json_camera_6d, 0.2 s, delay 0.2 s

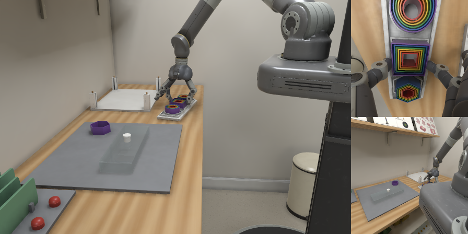R 19 -87 1447, -5 94 34, -95 -15 29, 66, tips 0 -46 176, 30 108 170, 0 43 178, -30 112 168. Camera 472, -1 -94 -35
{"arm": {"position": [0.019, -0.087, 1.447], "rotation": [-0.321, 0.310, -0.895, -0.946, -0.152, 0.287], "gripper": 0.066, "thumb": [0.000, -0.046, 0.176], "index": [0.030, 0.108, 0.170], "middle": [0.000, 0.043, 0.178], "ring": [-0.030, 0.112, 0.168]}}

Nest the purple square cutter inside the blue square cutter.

{"arm": {"position": [0.019, -0.084, 1.449], "rotation": [-0.321, 0.312, -0.894, -0.946, -0.154, 0.285], "gripper": 0.051, "thumb": [0.000, -0.043, 0.176], "index": [0.030, 0.108, 0.170], "middle": [0.000, 0.039, 0.177], "ring": [-0.030, 0.115, 0.166]}}
